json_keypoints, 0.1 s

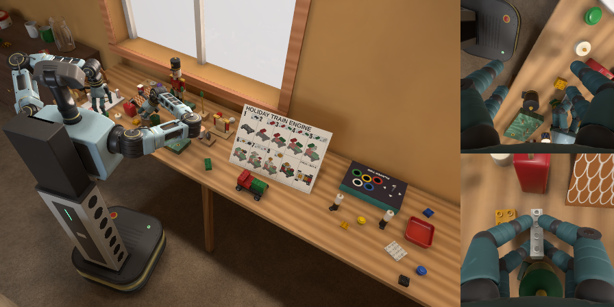R 502 -3 52, 11 58 -81, 98 -18 0, 5, tips 18 -12 129, 19 8 128, -19 8 129, -19 -9 129. L 354 121 171, 0 1 -100, 96 27 0, 78, tips 18 47 131, 19 -48 131, -19 -47 131, -19 47 131. Base. Camera -642 -851 1163, 66 20 -73, 31 -95 3
{"right": {"points": [488.9, -72.9, 148.8, 489.6, -1.1, 51.8, 513.9, -5.6, 51.8], "thumb": [18.1, -12.5, 128.9], "index": [18.6, 8.5, 128.0], "middle": [-18.6, 7.7, 129.1], "ring": [-18.6, -8.7, 129.0]}, "left": {"points": [353.8, 120.0, 290.9, 401.2, 134.2, 171.1, 306.8, 107.5, 170.7], "thumb": [18.4, 46.9, 131.0], "index": [18.6, -47.5, 130.9], "middle": [-18.6, -47.3, 131.3], "ring": [-18.6, 47.4, 131.0]}, "base": [0.0, 0.0, 0.000]}

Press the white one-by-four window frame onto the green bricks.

{"right": {"points": [486.8, -71.9, 170.2, 489.9, -0.5, 73.2, 509.5, -4.2, 73.2], "thumb": [18.1, -5.5, 125.9], "index": [18.6, -0.5, 123.0], "middle": [-18.6, -5.3, 123.1], "ring": [-18.6, 4.3, 123.0]}, "left": {"points": [353.8, 119.9, 290.9, 401.1, 134.1, 171.1, 306.9, 107.5, 170.7], "thumb": [18.4, 47.4, 131.4], "index": [18.6, -47.2, 130.9], "middle": [-18.6, -47.0, 131.3], "ring": [-18.6, 47.0, 131.1]}, "base": [0.0, -0.2, 0.000]}
